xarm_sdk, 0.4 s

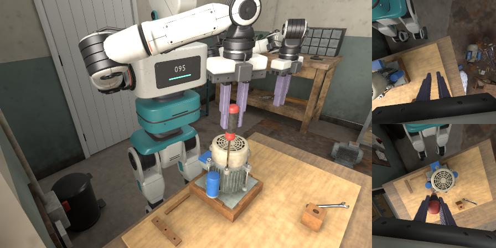R 480 -61 333, 0 0 -100, 36 93 0, 28. L 396 293 269, 0 0 -100, -1 100 0, 18. Base. Camera 806 -425 597, -72 49 -49, 57 82 -2
right.set_servo_cartesian([479.9, -60.7, 333.2, 179.8, -0.1, 159.1])
right.set_gripper_position(189)
left.set_servo_cartesian([396.5, 292.7, 269.4, 180.0, 0.0, -179.3])
left.set_gripper_position(117)
base.move(0.0, 0.0, 0.0)

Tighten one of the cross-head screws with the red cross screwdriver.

right.set_servo_cartesian([479.1, -60.8, 326.9, 180.1, 0.0, 174.3])
right.set_gripper_position(2)
left.set_servo_cartesian([396.3, 292.8, 269.4, 180.0, 0.0, -179.3])
base.move(0.0, -0.1, 0.0)
